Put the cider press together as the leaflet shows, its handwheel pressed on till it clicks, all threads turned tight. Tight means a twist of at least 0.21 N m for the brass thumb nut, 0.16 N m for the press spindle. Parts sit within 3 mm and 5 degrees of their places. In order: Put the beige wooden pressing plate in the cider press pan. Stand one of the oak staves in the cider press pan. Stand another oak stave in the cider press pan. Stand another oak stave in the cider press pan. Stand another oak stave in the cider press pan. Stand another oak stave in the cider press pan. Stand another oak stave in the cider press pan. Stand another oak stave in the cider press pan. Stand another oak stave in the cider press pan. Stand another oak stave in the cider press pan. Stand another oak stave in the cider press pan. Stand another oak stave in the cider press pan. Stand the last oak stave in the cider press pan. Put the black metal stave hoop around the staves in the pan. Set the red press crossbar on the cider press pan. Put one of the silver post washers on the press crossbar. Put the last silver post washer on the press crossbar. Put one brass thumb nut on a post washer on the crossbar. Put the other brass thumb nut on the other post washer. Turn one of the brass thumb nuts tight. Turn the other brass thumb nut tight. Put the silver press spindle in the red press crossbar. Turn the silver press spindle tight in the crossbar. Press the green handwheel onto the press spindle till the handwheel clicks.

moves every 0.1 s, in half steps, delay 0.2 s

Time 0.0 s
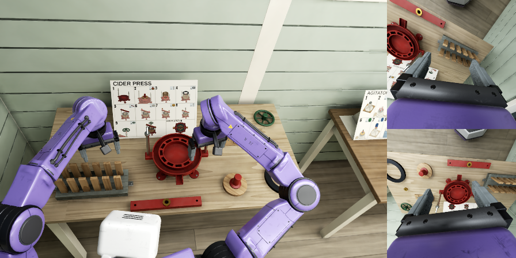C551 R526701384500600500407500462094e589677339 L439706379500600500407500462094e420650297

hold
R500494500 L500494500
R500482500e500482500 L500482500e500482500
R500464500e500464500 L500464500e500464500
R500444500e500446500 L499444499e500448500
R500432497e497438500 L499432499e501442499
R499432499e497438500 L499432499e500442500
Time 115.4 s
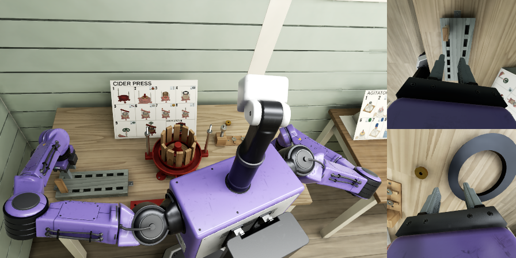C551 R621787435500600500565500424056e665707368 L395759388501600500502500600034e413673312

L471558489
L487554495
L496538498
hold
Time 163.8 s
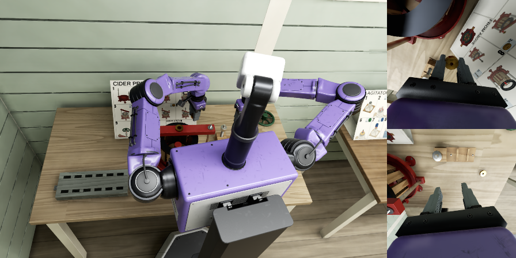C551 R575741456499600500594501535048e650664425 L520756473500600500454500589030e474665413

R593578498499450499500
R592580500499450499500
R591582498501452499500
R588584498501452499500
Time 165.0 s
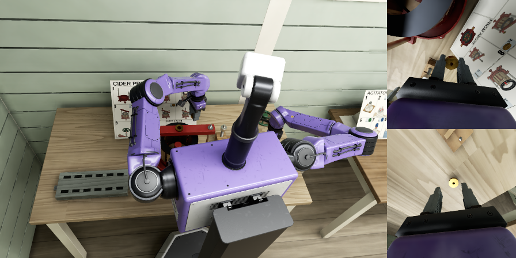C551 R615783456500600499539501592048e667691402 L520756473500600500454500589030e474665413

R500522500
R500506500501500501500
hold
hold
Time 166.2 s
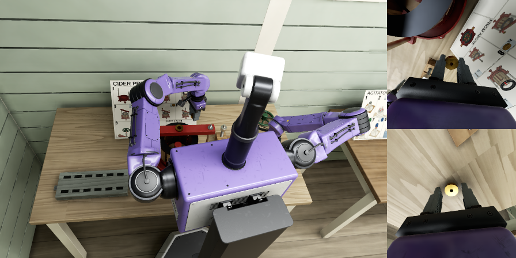C551 R617797456500600500530500595048e660682417 L520756473500600500454500589030e474665413

hold
hold
hold
R500498500500500500460
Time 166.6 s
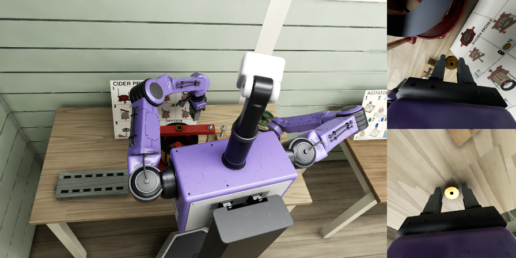C551 R616798456500600500530500595048e659682418 L520756473500600500454500589030e474665413

R500498500500500500460
R500498500500500500460
R500500500500500500490
R500484500500500500490 L496490496500496500500
R500458500500500500490 L489470491500486500500
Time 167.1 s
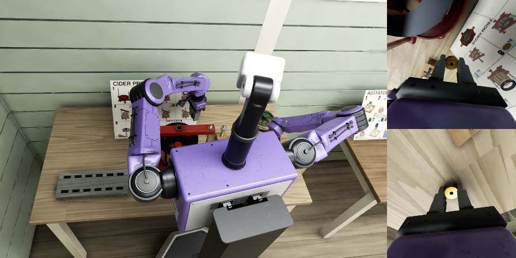C551 R616798456500600500530500595029e659682418 L520756473500600500454500589030e474665413

R490424501 L473450479500476500500
R473396500 L454434461500464500500
R449380501 L437428446500458500500
R426378502 L425430436500452500500
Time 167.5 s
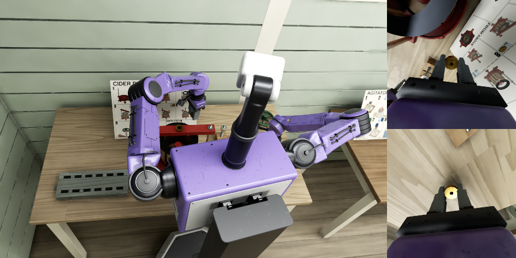C551 R616793457500600500530500595029e662682413 L519753472500600500449500586030e472662411

R414386503499492499500e481446536 L417434433497450500500e433418436
R411402506499478499500 L411440430497450500500e432424429
R412420505497464500500 L410446428497450500500e434432425
R414432503499454501500 L413448425497450500500e440436420
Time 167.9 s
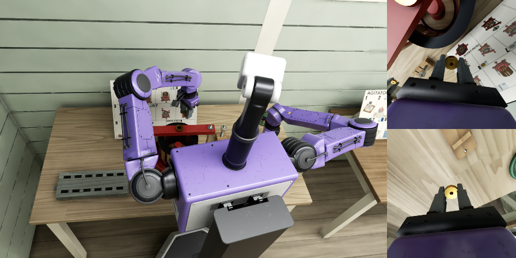C551 R607774457500600501530499595029e665683408 L508742463500600501430499571030e463648403

R416440501499450501500 L411450424499450501500e444440415
R418442499500448503500 L411450424499450501500
R419444498501448501500 L410452425499450501500
R420444495500448500500 L410456425497452500500
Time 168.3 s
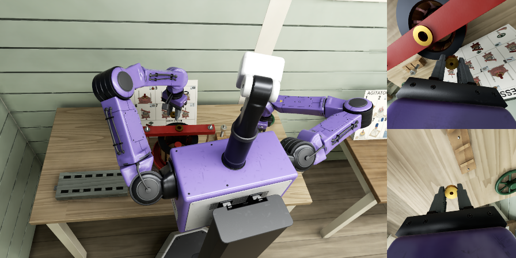C551 R593762458500600500508500600029e658671418 L494733452500600501413500549030e453637391

R421444491500450500500 L410460425497452500500
R421442488499450501500 L411468427497452500500e458474401
R423442484499450501500 L425484436499458501500e465484421
R424442483499448501500 L448506455499472501500e475496452
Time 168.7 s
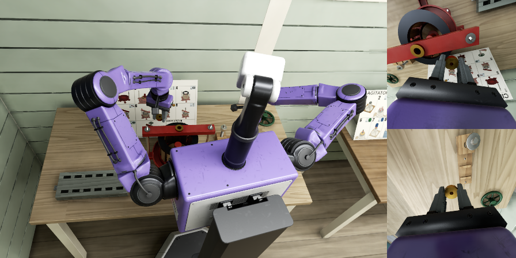C551 R581753457501600500480500598029e649662425 L480726440500600500403500524030e446629375

R424444480500448500500 L471518475499484501500e488500481
R426446478499448501500 L488518490e497502497
R428446474499448501500
R429444470499450501500
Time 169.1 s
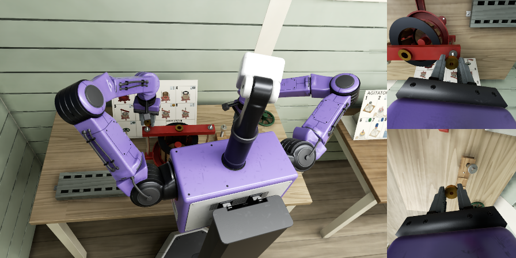C551 R569744454500600500453500588029e641655429 L470725431500600500400500506030e441628365

R428444466500450500500
R428444463500450500500
R428446463500448500500
R427448464499448501500
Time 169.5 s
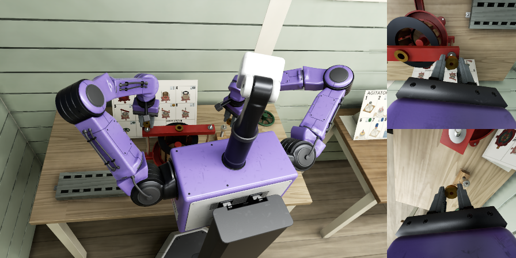C551 R557735450500600500430500572029e633650432 L470726431500600500400500505030e441628366

R427454464499448501500
R428460463499450501500
R438478468500458500500
R456500475500470500500
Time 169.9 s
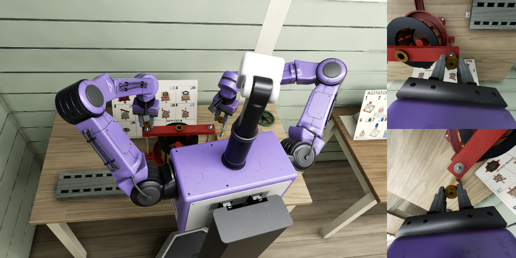C551 R545727444500600500413500549029e624645433 L470726431500600500400500505030e441628365

R474514486500482500500
R489514494
hold
hold
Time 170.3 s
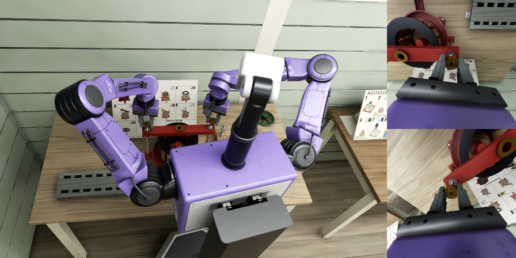C551 R537725440501600500405501531029e616643435 L469726431500600500400500505030e441628365

hold
hold
R499504499 L499512499
R499508499 L500524500
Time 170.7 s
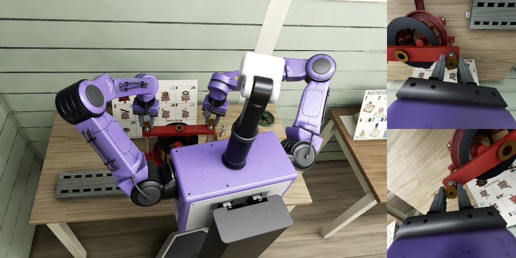C551 R537726440500600500405500530029e615644436 L470726431500600500400500505030e441628365

R499518499 L500532500
R499524499 L500532500
R500528500
R500526500 L499512499
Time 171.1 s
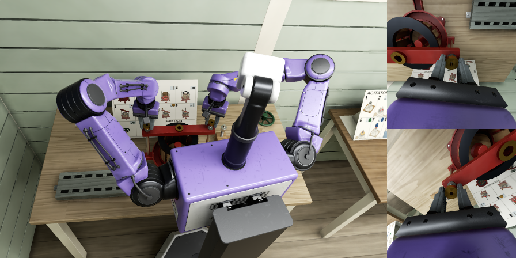C551 R536728440501600500405501530029e615644436 L470730431500600500400500505030e441628367

R501518499
hold
hold
hold
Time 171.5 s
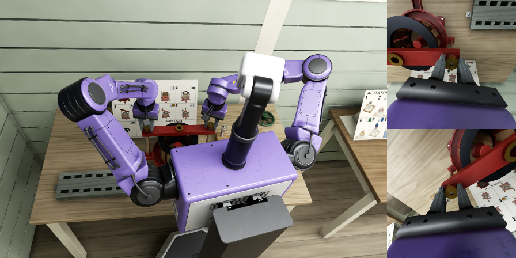C551 R536732440500600500405500530029e614645437 L470732431500600500400500505030e441629368

R500504500500544500500 L501502499500542500500
R500504500500590500500 L501502499500584500500e456534500
R500504500500628500500 L501502499499620499500
R500504500500642500500 L501502499499634499500
R500504500500646500500e496492496 L501502499499638499500e441558500
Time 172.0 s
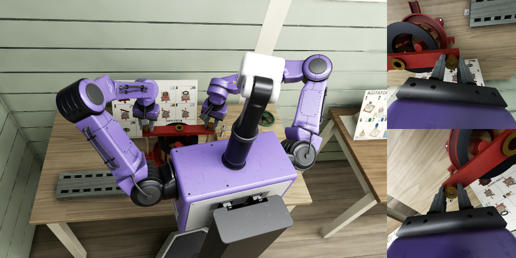C551 R536732440500600500411500546029e614645437 L470732431500600500402500521030e439631368

R500504500500648500500 L500502500499640499500
R500504500500648500500 L500502500499640499500
R501504499501648499500 L499502499499640499500
R501504499501648499500 L499502499499640499500e459554500
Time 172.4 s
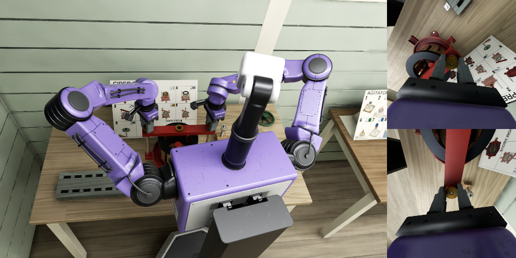C551 R536732440500600500469500595029e614644437 L470732431500600500442500581029e430639368

R501504499501648499500 L499502499499640499500
R501504499501648499500 L500502500499638499500
R501504499501650499500 L500502500499638499500e472550502
R501504499501650499500e490488493 L500502500499638499500
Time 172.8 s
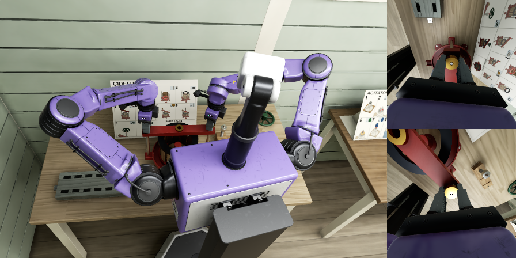C551 R536732440500600500548500588029e613643436 L470732431500600500515500599029e424647368

R501504499501648499500 L500502500499638499500
R500504497501648499500 L500502500499638499500
R500504497501648499500 L500502500499638499500
R500504497501648499500 L500502500499638499500e486538502
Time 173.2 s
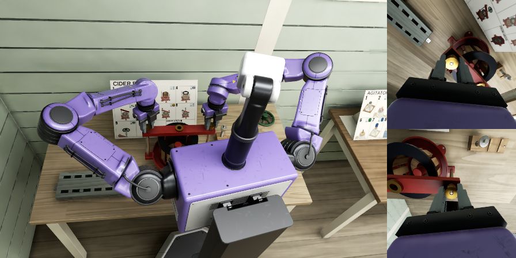C551 R536732440500600500597500526029e613642435 L470732431500600500579500562029e419654368

R500504497500648500500 L500502500500638500500
R500504497500648500500 L500502500500638500500
R499504499500648500500e486484491 L500502500500640500500
R499504499500648500500 L500502500499640499500e490536504
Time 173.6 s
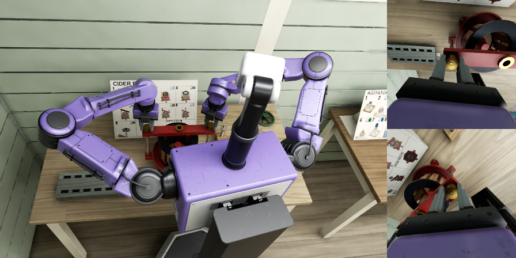C551 R537732440500600500585500448029e612641434 L469732431500600500600500491029e417660368

R499504499500642500500 L500502500499632499500
R499504499500604500500 L500502500500596500500
R499504499500560500500
L500502500500522500500
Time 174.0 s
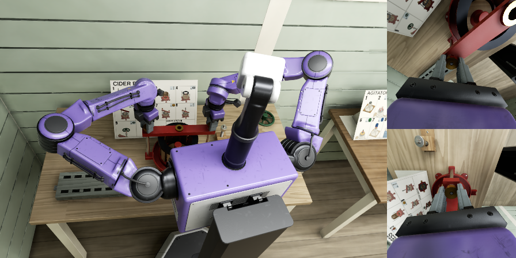C551 R537732440500600500522500402029e610638433 L469732431500600500566500425029e415665368

hold
hold
hold
R499504499500500500512 L501502499500500500512
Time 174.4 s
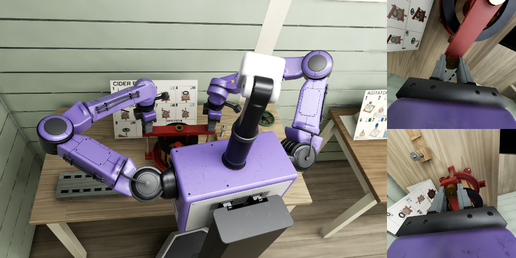C551 R537732440500600500496500400029e610637432 L469732431500600500546500411029e415667368

hold
L500502500
hold
R500500500500478500500 L501500501500476500500
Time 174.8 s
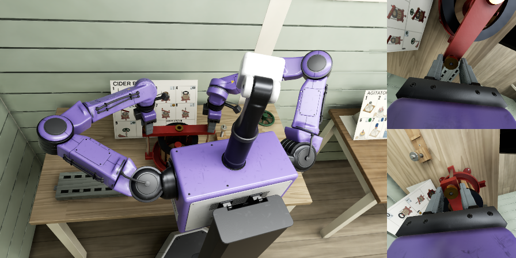C551 R536733439501600500496500400041e610638432 L469732431500600500545500411041e415667368

R500500500500436500500 L501500501500434500500
R500500500500396500500 L500500500500394500500e507480502
R500500500499370499500 L500500500500370500500
R500500500499360499500 L500500500500360500500
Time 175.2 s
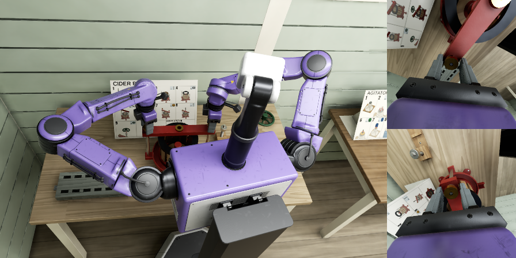C551 R536733439500600500507500400041e610638433 L470732431500600500555500416041e415666368

R500500500500358500500 L501500499500358500500
R501500499500358500500 L500498500500358500500e513466499
R501500499500358500500 L500498500500358500500
R500500500500358500500 L500500500500358500500
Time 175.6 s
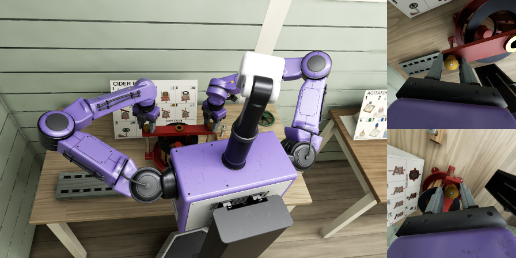C551 R536733440501600500572499430041e611640434 L470733431500600500597500475041e417661368

R500500500500358500500 L500500500500358500500e517464501
R500500500499358499500 L500500500499358501500
R500500500499358499500 L500500500499358501500
R500500500497358500500 L500500500499358501500e524458500
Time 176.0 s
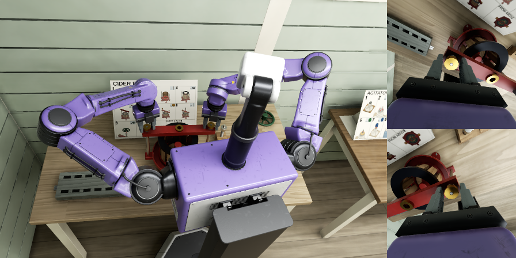C551 R536733439500600501600500501041e612642435 L470732431500600500586500550041e419655368

R500500500499356501500 L500500500501358501500
R500500500499356501500e504504502 L500498500501358501500
R500500500500356500500 L500498500501358501500
R500500500500358500500 L501498499500358500500e537450499
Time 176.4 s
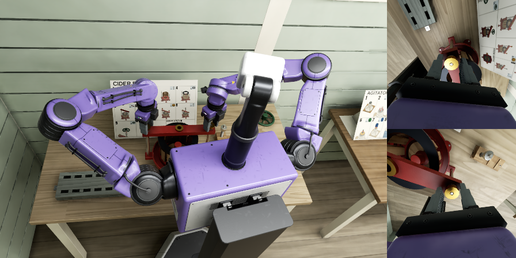C551 R536733440501600500570500571041e613644436 L470733431500600499526501597041e423649368

R500500500500358500500 L499500499500358500500
R500500500499358501500 L500500500500358500500
R500498500499358501500 L500500500500358500500e552448501
R500498500500358500500 L500498500500358500500
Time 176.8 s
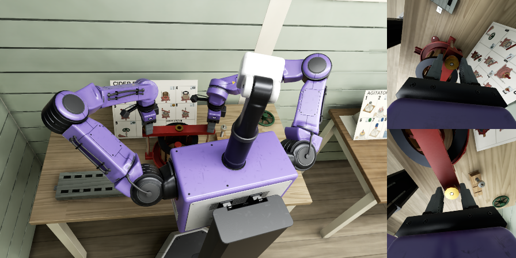C551 R536733439500600500499500600041e613644437 L470732431500600500450500586041e429640368

R501500499500358500500 L500498500500358500500e561450504
R501500499500358500500 L500498500500358500500
R501500499499358499500 L499500501500358500500
R500500500499358499500 L499500501500358500500e578454505
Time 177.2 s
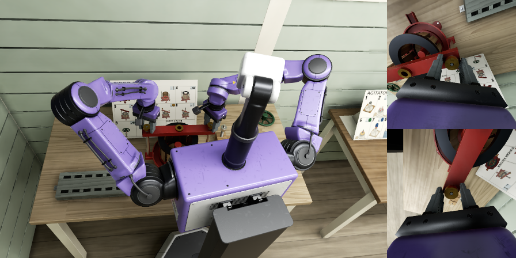C551 R536732440500600500429500570041e614645437 L470732431500600500403500526041e438632368

R500500500500358500500 L499500501500358500500
R500500500500356500500 L500498500501358501500e580466505
R500500500500356500500 L499498499501358501500
R500500500500380500500 L500500500500382500500
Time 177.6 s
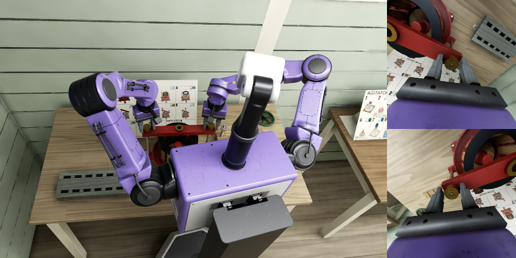C551 R536732439500600500400500499041e614646438 L470733431500600500414500450041e450624369

R500500500500422500500 L500500500500422500500
hold
hold
R500500500500498500481 L497500500500498500481
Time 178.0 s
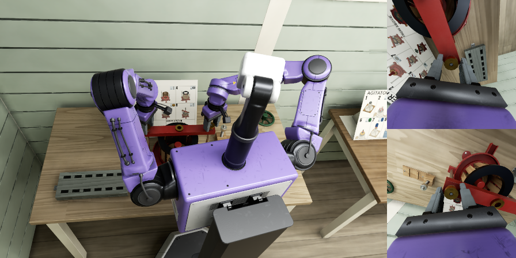C551 R536732439500600500423500436041e614647438 L470732431500600500465500406041e461620370

hold
hold
hold
R499500499500524500500 L500500500500524500500
